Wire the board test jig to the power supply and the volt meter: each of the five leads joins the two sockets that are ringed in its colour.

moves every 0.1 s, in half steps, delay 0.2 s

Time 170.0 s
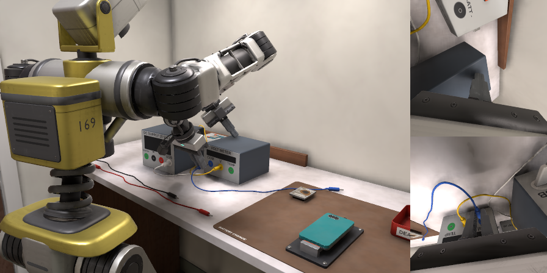C515 R499596516536586535429500571010e535505481 L529578546561579500577440521000e424529539

R510502513e511510494
R510502510e512516493
R510500510e514514492
R511500512e508508494
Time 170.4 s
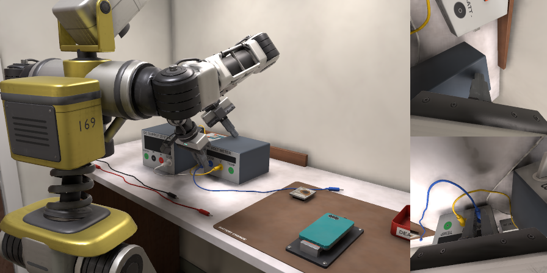C515 R501596519536587535430500572010e537506480 L529578546561579500577440522000e424529539

R517500515
R519500518
R520500520
R524502525
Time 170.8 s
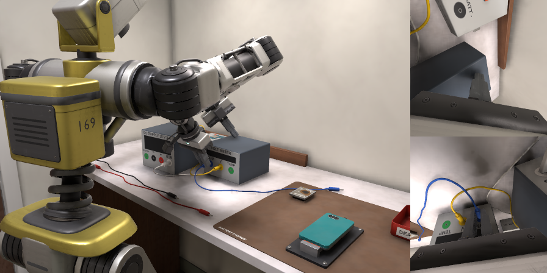C515 R502596520535587535430500571010e539508479 L529578546561579500577440521000e424529539

R525502526
hold
hold
R519500518
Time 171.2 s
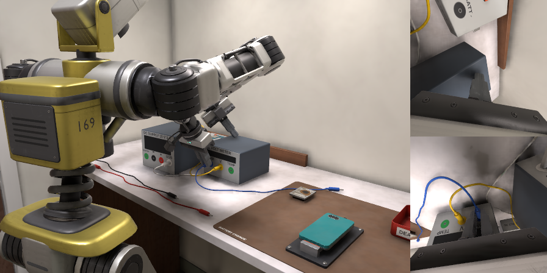C515 R503596521533588533430500571010e540508478 L529578546561579500577440521000e425529539

R513500513
R509500508
R504500505
hold
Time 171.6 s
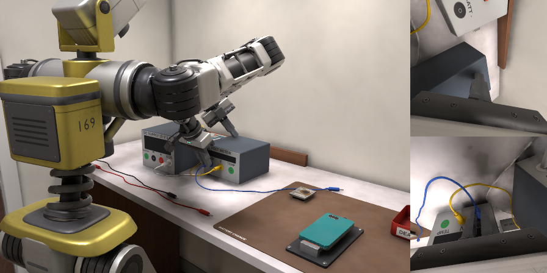C515 R503596521534588534430500571010e540508478 L529578546561579500577440521000e424529539

hold
R504500505502500499510 L496536495
hold
hold
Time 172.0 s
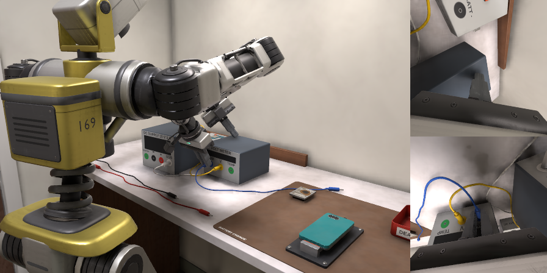C515 R503596521535587535430500571010e539508478 L529578546561579500577440522000e424529539

hold
L496532495495500506521
L496516495
L488500494
R500502500 L475480494496500508500
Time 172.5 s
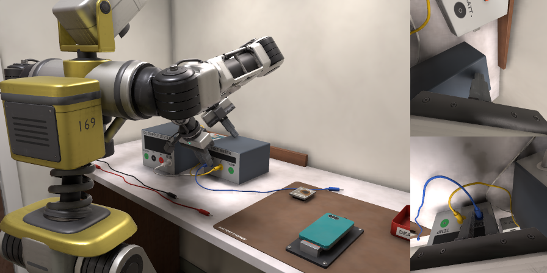C515 R504596521536586536430500571020e539508478 L530578546562579500577440522007e424529539

R499498498 L461450495498498507500
R498482497 L436428499498494511500e454436522
R496464495498500501500 L410430498499490518500e437428523
R491448494496500505500 L390444498500486523500
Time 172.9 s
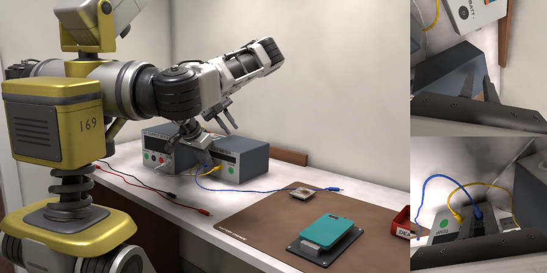C515 R504596521536586536430500571020e539508478 L525572545558581499579443523021e421524541

R488436497494498509480 L376460499501484524500
R482416503489494516500e514450459 L369476500502482529500
R478396511485492524500e517448449 L365486498503480533500
R473388521481490532500 L363492499504478535500
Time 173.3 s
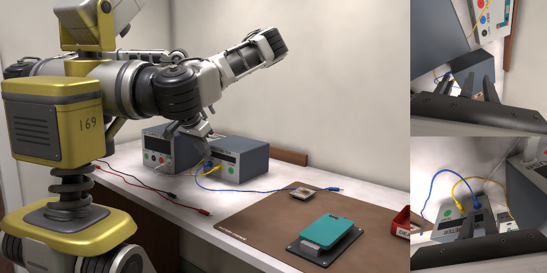C515 R502585520532589534429498571020e541501474 L502559544546589504584455531021e405510545

R466392531478486537500 L362496500507478535500
R450414553478484540500 L362502500508478537500
R436442574478486540500 L360506498509476538500
R429476585478486537500 L362512500509476538500
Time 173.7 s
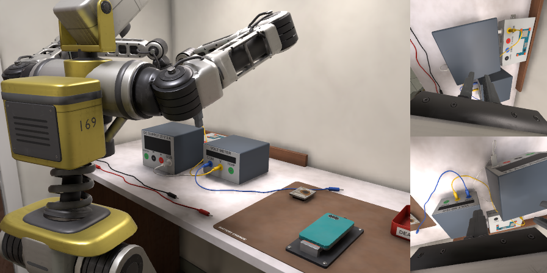C515 R496561524509597523425491566000e544493465 L473557544522597513587475543021e389502545

R430504586483488533500 L362520500510476536500e445484487
R443526574488492527500 L366530499511478534500
R458540554492494519500 L372542497511478532500
R475544534496496511500 L385560497512480529500
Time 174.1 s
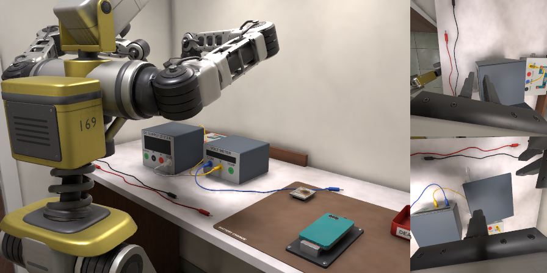C515 R481554542479598507423480560000e535500479 L443559544493597522582494557021e376498543

R486538518498498507500 L398578498512482526500
R493522508 L416590499510484520500
L433594498508488517500e493542510
L450588498506492511500e504540509
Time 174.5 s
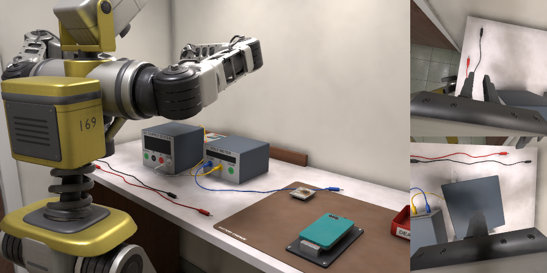C515 R475562550469595501423474558000e528508487 L418572543469591527573504568021e367502543

L468576497505496506500
L482560499e498542507
L490544500e492544503
L496524501e496528501
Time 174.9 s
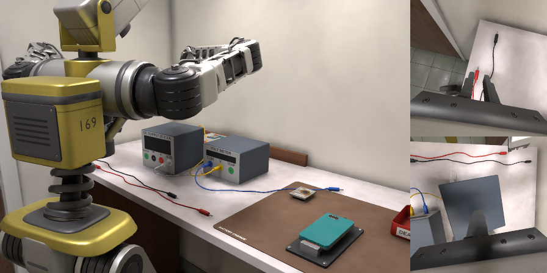C515 R474563550469595501423474558000e528509488 L406591543459586529567507574021e366512545

hold
hold
hold
R500502500
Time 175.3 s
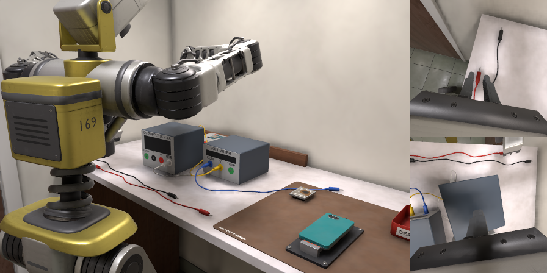C515 R474563550469595501423474558000e528508488 L405597543459586530567507574021e365518545

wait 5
R499498498
hold
hold
hold
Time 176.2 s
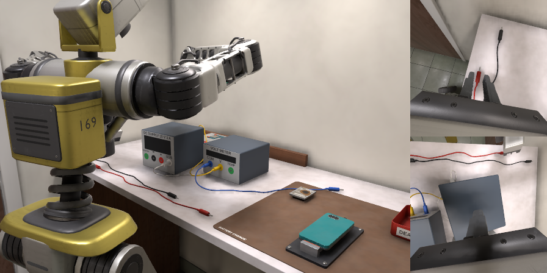C515 R474563550469595501423474558000e528508488 L405597543459586530567507574021e365517545

L500514500500498500500
L500528503
L500534503e500528503
L500532500e497536502
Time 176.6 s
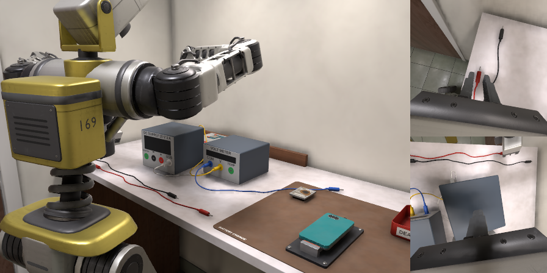C515 R474563550469595501423474558000e528508488 L405599543459586529567507574021e366518545

L500526500e502528499
L500518500
L500510500
L500504500
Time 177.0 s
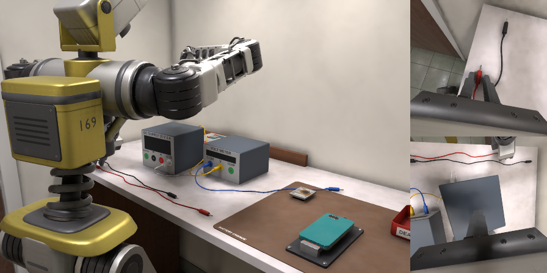C515 R474562550469595501423474558000e528508488 L405605543459586529567507574021e366524545

hold
L500502500500500500479
hold
hold
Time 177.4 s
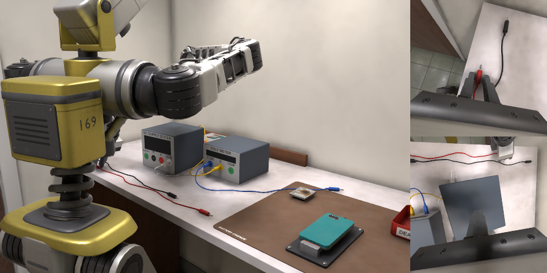C515 R474563550469595501423474558000e528508488 L405606543459586529567507574015e366525546

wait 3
R498508501 L512480493
R497518502 L527460487496504498500
R498526501 L546460478486520488500
R500528500 L558472474474540479500
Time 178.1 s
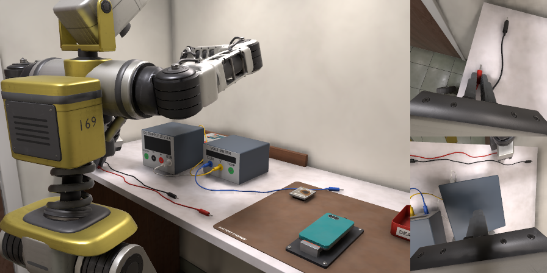C515 R474563550469595501423474558000e528509488 L406604543459586529567507574011e367525546

R500528500 L564480471474554479500
R500526500 L564484469479562486500e510482503
R500522500 L563488470484568492500
R500520500 L562490473490570497500
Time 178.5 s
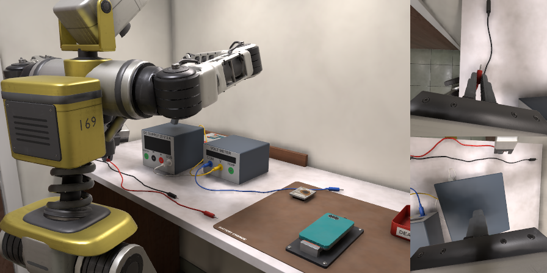C515 R474569550469595501423474558000e528512488 L418597537477594524585507553011e366521546

R498522497 L561492474496570501500
R496532495 L559494475502568503500
R495534494 L559496478508568504500e568484506
L560496479515566506500
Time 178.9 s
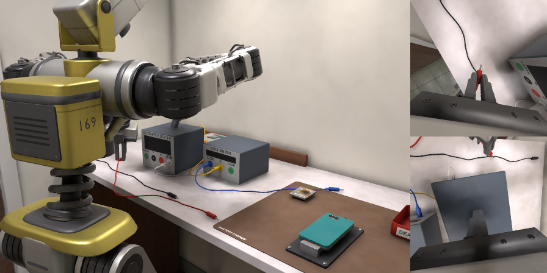C515 R474572550469595502423473558000e529513488 L431595531492597525600508502011e375518547

L561496484524560505500
L559496485530554503500
L554500489531542501500
L548504494528528501500
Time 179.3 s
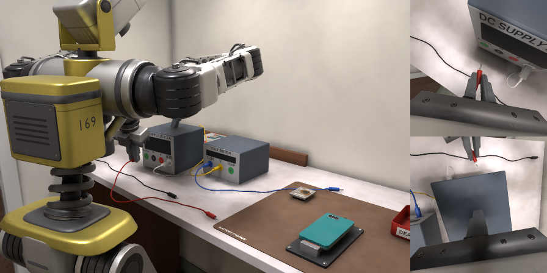C515 R474572550469595503423473558000e529513488 L444594526503593538589515456011e391516548

L540510500517516499500
L530516503
L518512504
hold
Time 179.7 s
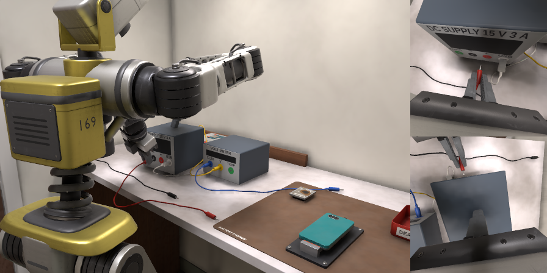C515 R474572550469595504423473558000e529513488 L455594524513584553576526440011e408517546

hold
hold
hold
hold
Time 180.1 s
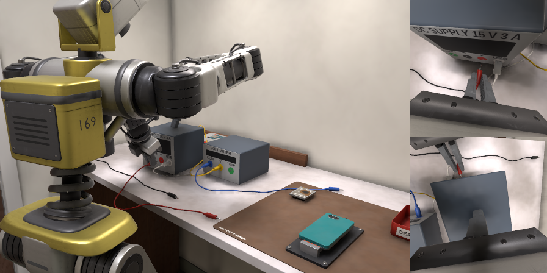C515 R474572550469595503423473558000e529513488 L457596524514583553576526440011e409518545

hold
L500502503
hold
hold
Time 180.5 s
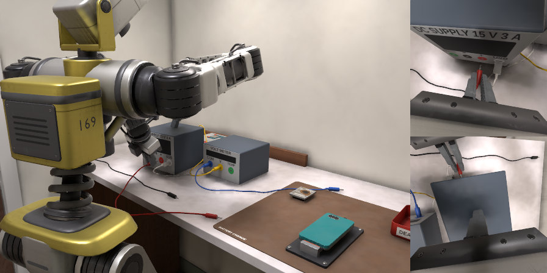C515 R474572550469595503423473558000e529513488 L457596524514583553576526440011e409518545

hold
hold
hold
L501502504
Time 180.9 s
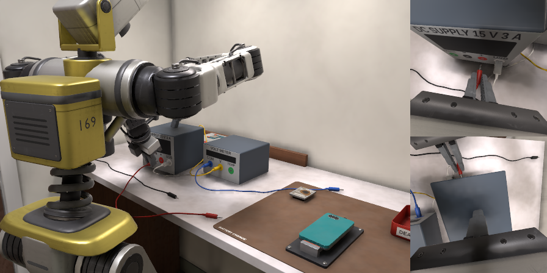C515 R474572550469595503423473558000e529513488 L457596524514583553576526440011e409518545

hold
hold
hold
L505502506
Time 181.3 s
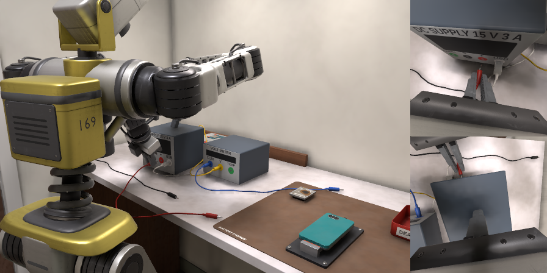C515 R474572550469595503423473558000e529513488 L457596524514584553576526440011e409518545

L508502511498498501500e503496498
L510502513e503494498
L510502513e500494500
L508500511
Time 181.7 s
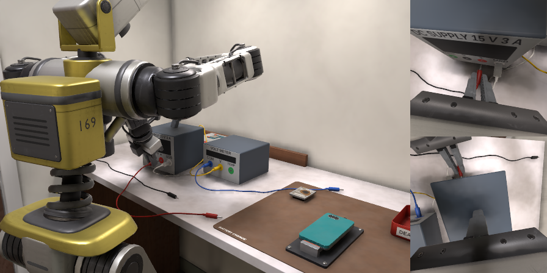C515 R474572550469595504423473558000e529513488 L458596525513584553576526441011e409518545

L507500510
L507502510
L506502511
L508502514
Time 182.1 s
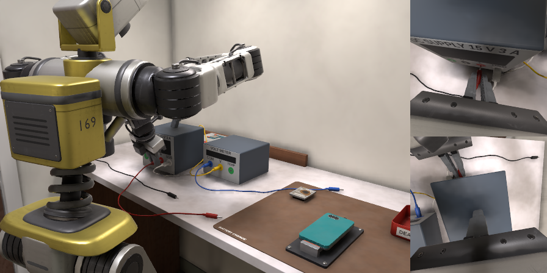C515 R474572550469595503423473558000e529513488 L460596527513584553576526441011e409517545

L512502519
L513502520
L515502523
R495534494493498500500 L518502527
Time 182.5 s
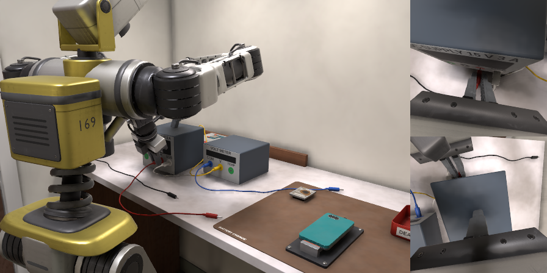C515 R474572550469595504423473558000e529513488 L461596528512584552576526440011e409517545

L518502527
hold
hold
L514500522
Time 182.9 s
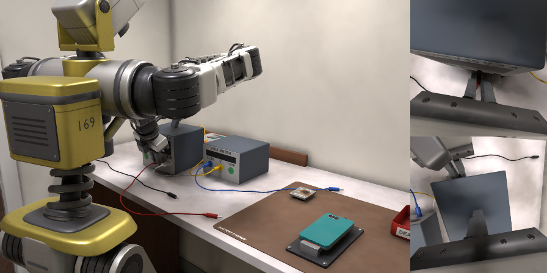C515 R474572550470595503423474558000e528513488 L462596529510585551576526440011e409517545

L509500516
L506500511
L502500506
hold
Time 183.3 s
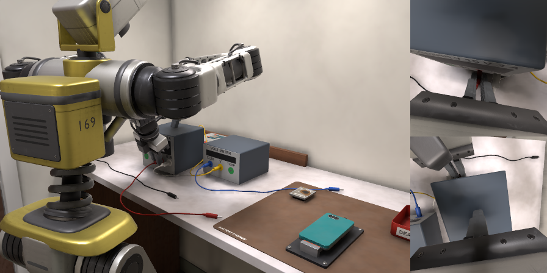C515 R474572550470595503423474558000e529513488 L462596529511585551576526440011e409517545

L504500505
hold
hold
L501500504502500499510
hold
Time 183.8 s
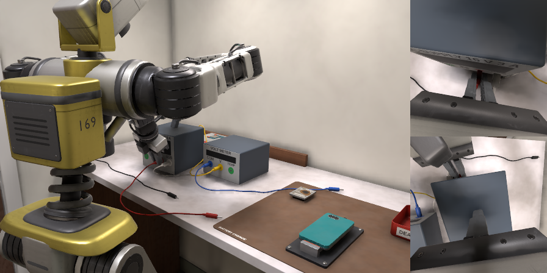C515 R474572550469595503423474558000e529513488 L462596529512584552576526441010e409517545

hold
hold
R495524494496498501529 L503494500
R495504494 L504478495498500501500
R509484486 L502460489496498501500
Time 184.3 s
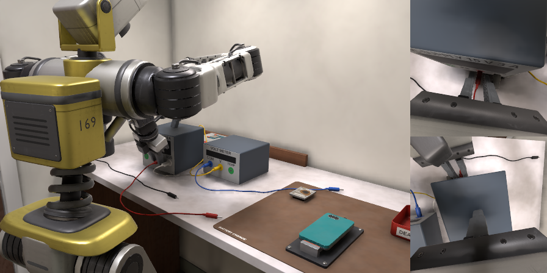C515 R474572550469595503423474558000e529513488 L462596530512584553576526441020e409517545

R527464477 L500450480494498502500e493464498
R545448466499494496500 L492436476486490501500e483460498
R561454441497480487500 L479422473474474499500e461458502
R567468416497464480500 L465412481469460496500
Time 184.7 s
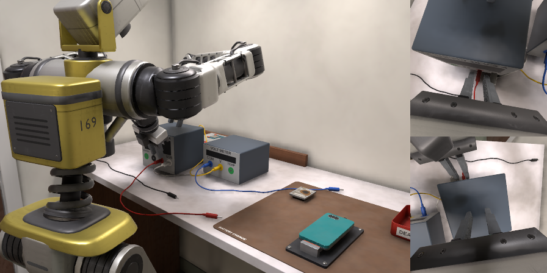C515 R476567548469595501423474558029e530510487 L462588527511585551577525441020e408512545

R561482395495452476500e544468446 L454412495471452495500
R553490384493446475500e540468444 L441426522478444494500
R548496378490440477500e537478446 L430454553487440493500
R545500378486436478500e532486450 L427480576495438494500
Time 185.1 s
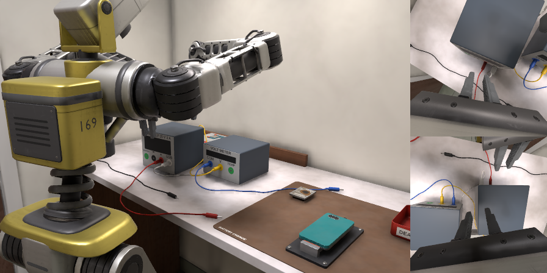C515 R489560531483598494408486538029e540503476 L455570524503594534591512459020e396504546

R541502378480434480500e526490458 L428498587501436494500
R536508379477434483500 L438508593508438497500
R533516382472434483500 L446514597514444499500
R530526381466436485500 L456520594521452501500
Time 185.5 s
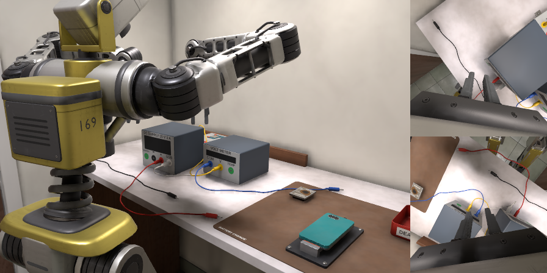C515 R499559505505598482400503492029e548499464 L440563538494596528600505504020e375504545

R524538383461440485500e501504502 L469524584524462505500
R518554388456446486500e485498524 L479522571522470506500
R510568397453452485500e477520553 L485520559520480507500
R504576409457460487500e469550569 L490514540516488505500
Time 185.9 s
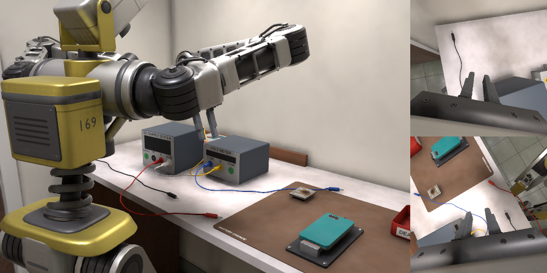C515 R505564479528590467416507446029e550500461 L430567558482592535591502541020e368507544

R499582423466472488500e468568570 L498506517
R495580438480484493500e471568555
R493572455490494497500e483564533
R495562471e489552518
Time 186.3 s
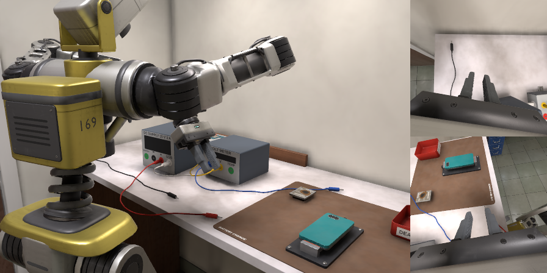C515 R506581459549574453436494424029e544509474 L427570567475587543586500551020e371508545

R498550484501500502500e501544504
R500532493e506534498
R499514498e505518496
hold
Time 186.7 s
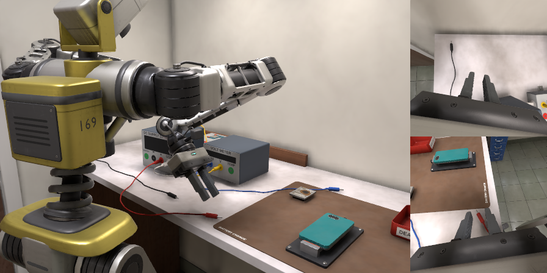C515 R506595452551571452438491422029e541522479 L427570567475587543586500551020e371508545

hold
hold
hold
hold
hold
